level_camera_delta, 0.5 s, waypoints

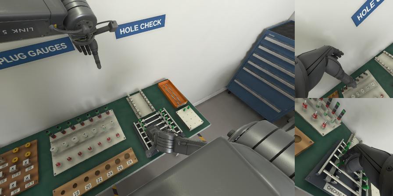R 20 665 257, 4 100 3, -50 0 87, 5, tips 12 30 105, 18 48 105, 3 47 105, -8 34 55, -18 33 50. L -188 279 402, 0 100 0, 48 0 -88, 81, tips 13 10 103, 18 -89 104, 3 -90 105, -11 -90 102, -24 -88 86. Base. Head -29 52. Camera 1557, 0 79 62, 100 0 0

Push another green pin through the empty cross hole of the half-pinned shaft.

R500505500501500500499t501499500i500499500m500500500r500500500l500500500 L500500500500500500500 B500500500
